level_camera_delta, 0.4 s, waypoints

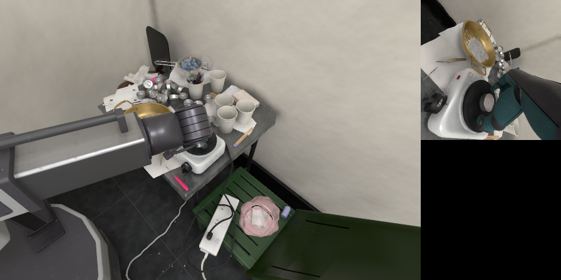R -28 525 438, 34 92 20, -52 1 86, 37, tips 15 9 122, 15 85 123, 7 36 83, -8 30 76, -18 32 67. Camera 612, 2 78 63, 100 -2 0

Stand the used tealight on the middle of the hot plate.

R488442492500500500499t500501500i500500500m500501502r500501502l500500504
